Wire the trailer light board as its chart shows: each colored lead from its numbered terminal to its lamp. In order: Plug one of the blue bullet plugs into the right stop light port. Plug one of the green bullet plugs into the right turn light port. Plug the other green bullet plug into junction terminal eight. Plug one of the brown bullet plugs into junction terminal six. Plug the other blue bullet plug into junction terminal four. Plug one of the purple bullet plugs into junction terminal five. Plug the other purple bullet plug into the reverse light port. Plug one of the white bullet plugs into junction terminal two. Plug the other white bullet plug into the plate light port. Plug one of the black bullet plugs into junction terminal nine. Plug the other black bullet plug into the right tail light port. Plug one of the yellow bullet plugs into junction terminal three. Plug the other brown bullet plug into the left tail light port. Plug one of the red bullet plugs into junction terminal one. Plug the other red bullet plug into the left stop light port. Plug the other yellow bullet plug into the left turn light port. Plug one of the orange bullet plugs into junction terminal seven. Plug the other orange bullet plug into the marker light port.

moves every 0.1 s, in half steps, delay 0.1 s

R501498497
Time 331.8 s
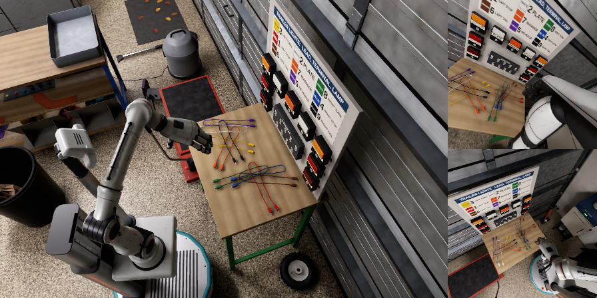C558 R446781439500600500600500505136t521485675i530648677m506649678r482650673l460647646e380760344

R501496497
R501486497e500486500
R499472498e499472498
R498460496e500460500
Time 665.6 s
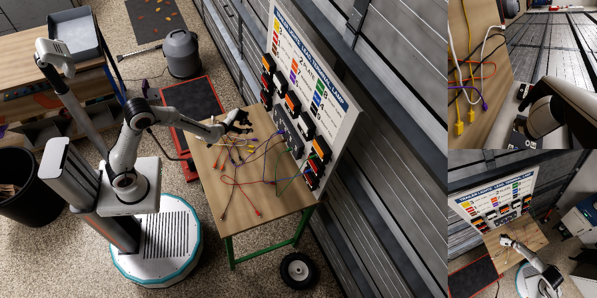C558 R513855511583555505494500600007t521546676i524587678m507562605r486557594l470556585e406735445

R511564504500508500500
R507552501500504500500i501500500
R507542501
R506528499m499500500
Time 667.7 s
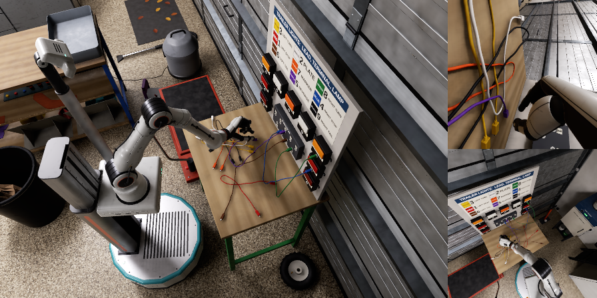C558 R516874512583556500500500600005t521546676i523588678m508557591r486557594l470556585e418746453

R501506497
R506518499502502499500
R509528500
R507528501499502498500
R504524498
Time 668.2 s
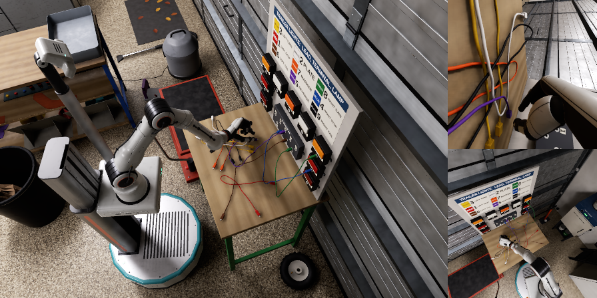C558 R518878513583556499501500600005t521546676i523588678m508557591r486557594l470556585e421749454

R500520500
R497516499502500499500
R497512499
R499504498
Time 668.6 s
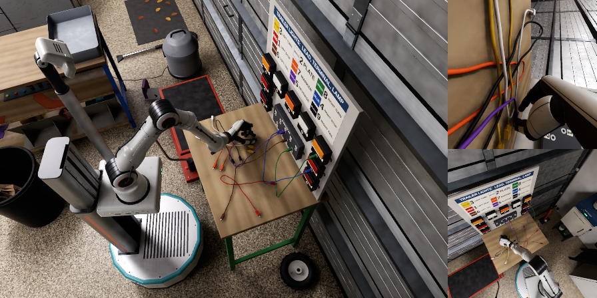C558 R519884513583556498502500600005t521546676i523588678m508557591r486557594l470556585e424752456

hold
hold
R496500497t500501500i499498500m501505515
R496502497t500503500i499496500
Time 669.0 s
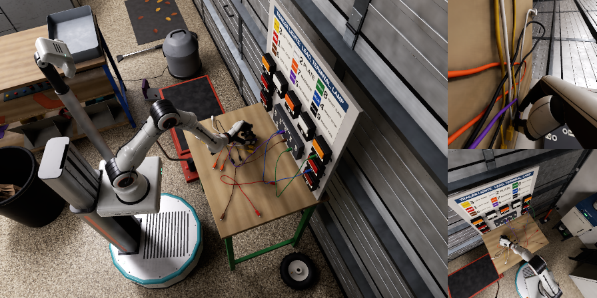C558 R519884513583556498502500600005t521546676i523588678m508557591r486557594l470556585e424753456

hold
R499500498t500503500i500495500
Rt500503500i501495500
Rt500503500i501495500
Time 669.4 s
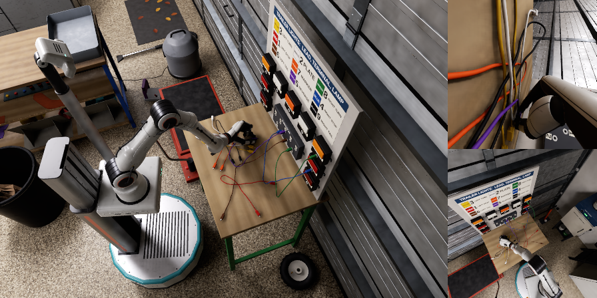C558 R519885513583555499502500600003t521549676i522584678m509562606r486557594l470556585e424753456

Rt500503501i501494500
Rt500499500i500497499
Rt501507498i502490497m500500498r500501498l500500498
Rt502515494i503483493m500499495r500500496l501500496
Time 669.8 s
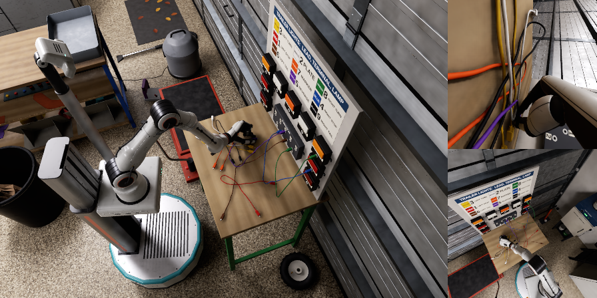C558 R519885513583555499502500600001t521550677i522582679m509562606r486557594l470556585e424753456

Rt502521493i504479492r500500496
Rm500500495r500500496l501501496
Ri504479492m500500495r500500496l501501496
Ri503479492r500500496
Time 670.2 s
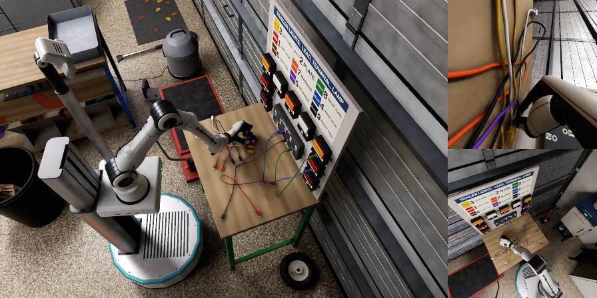C558 R519885513583555499502499600000t522552676i523580678m509562600r486557589l470556580e424753456

Rm500500496r500501496l500501497
Rm500500496r500501496l500501497
hold
R498496496m500500496r500501496l500501497
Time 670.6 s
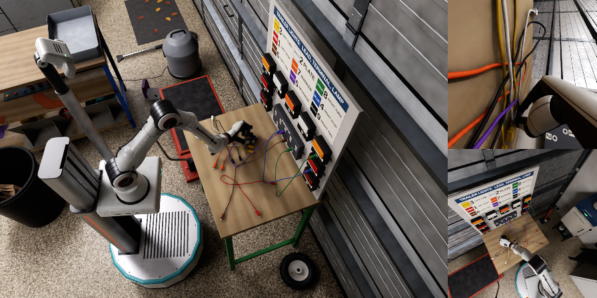C558 R519885513583555499502500600000t522552676i523580678m509562595r486558584l470558576e424753456

R496472495m500500496l500501497
R495444494t501516495i503482494m500501496r499501497
R493418490500498500500t501514496i502485495r499502498l500501498
R490406485500496500500t501512496i502487495m500502498
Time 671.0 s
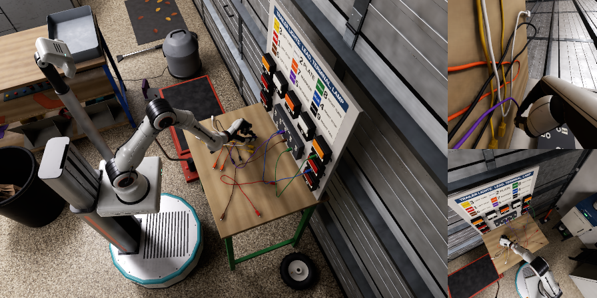C558 R518877512583555499502500600000t522552676i523580678m509563590r486558580l469559573e421749454

R489398481500494500500t502515495i503485494r500502499
R488394479499490498500t502517494i503483493r500502499
R488396479501490497500t502519494i504480493
R489398477501490497500t502519493i503479492
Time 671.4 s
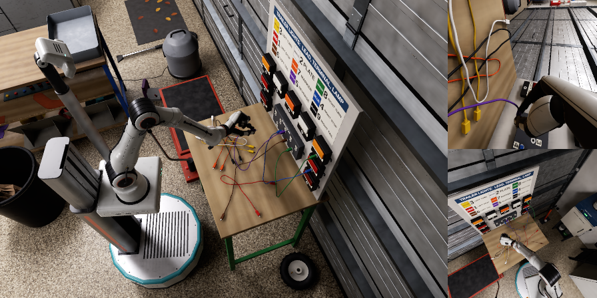C558 R516855509584554504495500600000t522552676i523581678m509564589r486561579l469560572e408737445

R495400471499490498500
R503408465500490500500
R516414455502490499500
R527424445501490497500
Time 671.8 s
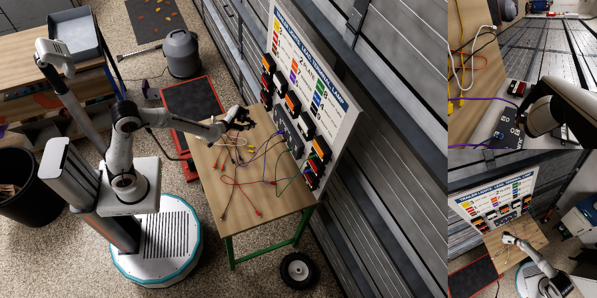C558 R515834503584553511487500599000t522552676i523581678m509564589r486561579l469560572e396729436

R539434434499490498500
R549440427499490498500
R555446420501488497500
R556450418501488497500
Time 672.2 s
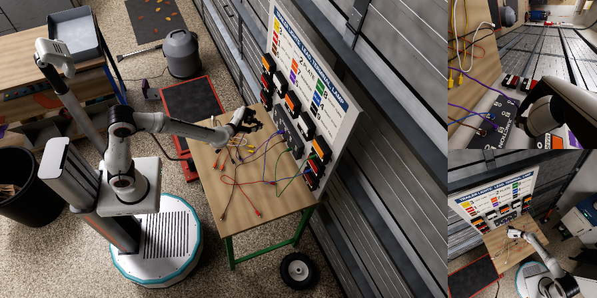C558 R524820489584551518479500598000t522552676i523581678m509564589r486561579l469560572e393728430

R558452417499490498500
R557452419499490498500
R556452422499490498500
R556454427501492497500
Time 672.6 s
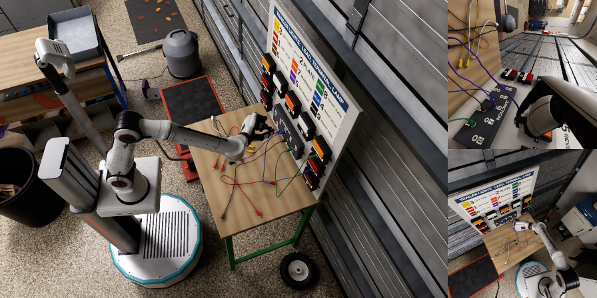C558 R536810472583549526470500596000t522552676i523581678m509564589r486561579l469560572e400730425

R554458436501494497500
R551466449
R552472466t501516495i503482494
R551480482500500500500t502518494i504480493
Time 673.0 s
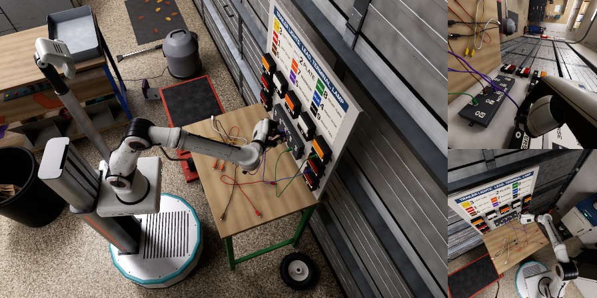C558 R548802460582549529466500594000t522552676i523581678m509564589r486561579l469560572e409735420

R544490499t502519494i504479492
R534496506
R517496507
Rt502516495i502482493
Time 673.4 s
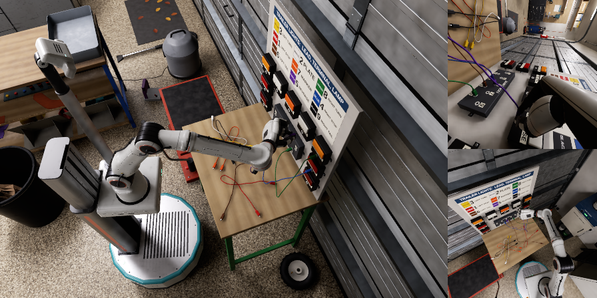C558 R557800460582549530466500594000t522552676i524580678m509564589r486561579l469560572e417740419

Rt502514495i502484494
Rt501507498i501490497
Ri501491497
hold
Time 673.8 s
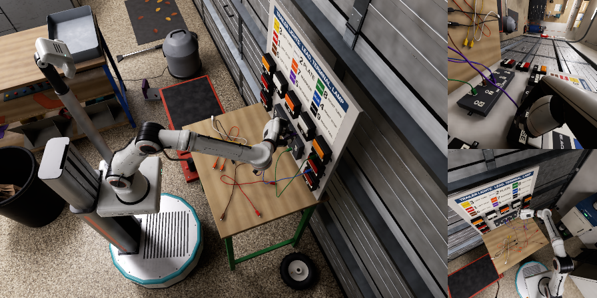C558 R557800460582549530466500594000t522552676i523581678m509564589r486561579l469560572e418740419

hold
hold
hold
hold
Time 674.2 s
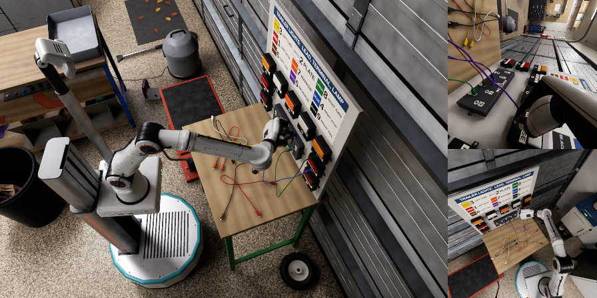C558 R558800460582548530466500594000t522551676i523581678m509564589r486561579l469560572e418740419

hold
hold
hold
hold
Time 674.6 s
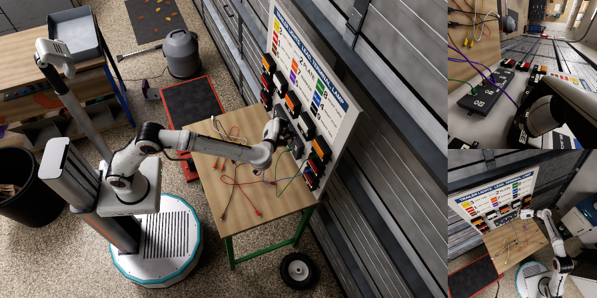C558 R558800460582549530466500594000t522551676i523581678m509564589r486561579l469560572e418740419

hold
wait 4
R505498502
R513498505498502501500
R513498505499502503500
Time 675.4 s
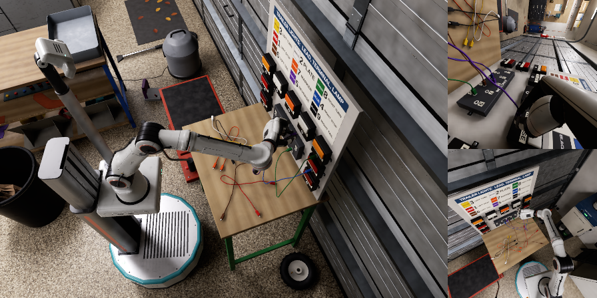C558 R558800460582548530466500594000t522551676i523581678m509564589r486561579l469560572e418740419

R511496504499500503500
R508494503
R506498504
R505498502
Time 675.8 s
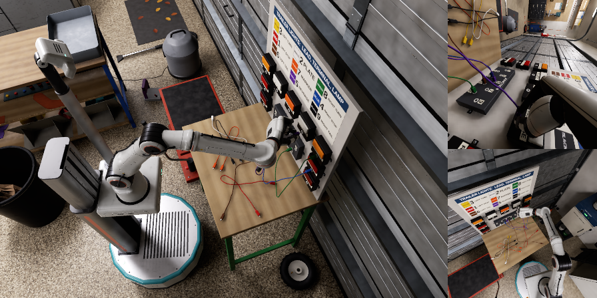C558 R561800461581550529467500594000t522551676i523581678m509564589r486561579l469560572e421742420

R505498502
R503496501
R503498501
hold
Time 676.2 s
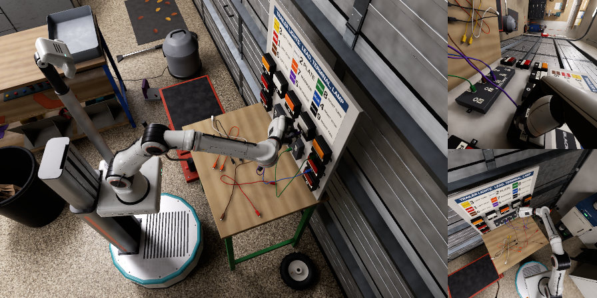C558 R563800462582550529467500594000t522551676i523581678m509564589r486561579l469560572e422743420

Rt501511497i502489497
Rt501513496i502487496
Rt501515495i502485494
Rt501518494i503481493
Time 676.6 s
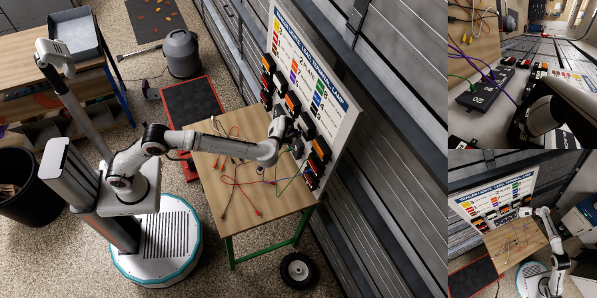C558 R563800462582550529467500594000t522552676i523581679m509564589r486561579l469560572e422744420

Rt502520493i504479492
R503500501
R505500502
R508500503
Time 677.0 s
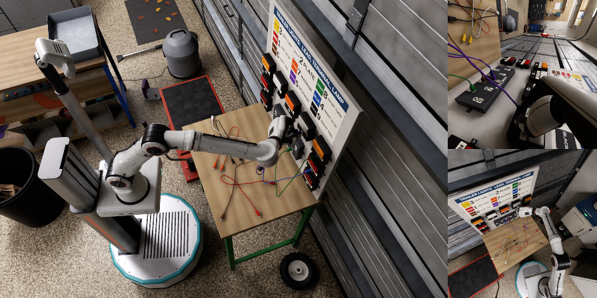C558 R563800462582550529467500594000t522552676i524580678m509564589r486561579l469560572e422744420

R509500505
R509500505
R512500506
R513500505
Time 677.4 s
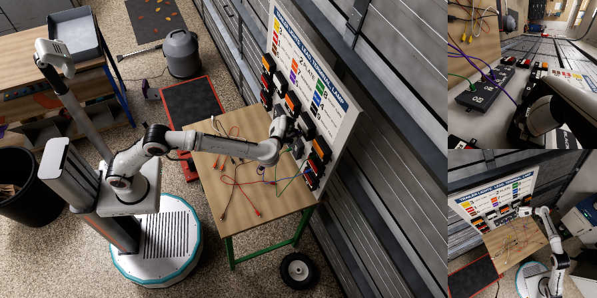C558 R564800462582550529467500594000t523553676i524580678m509564589r486561579l469560572e423745420

R513500505
hold
hold
hold
